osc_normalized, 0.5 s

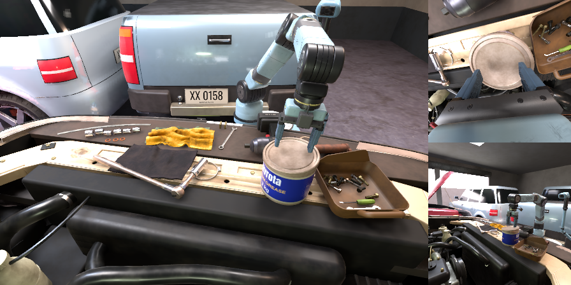R 568 645 169, 6 -4 -100, -70 71 -7, 80. Camera 1042 972 562, -44 -68 -59, -84 55 -1

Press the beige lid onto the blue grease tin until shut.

[0.023, -0.007, -0.022, 0.047, 0.078, -0.032, -0.69]
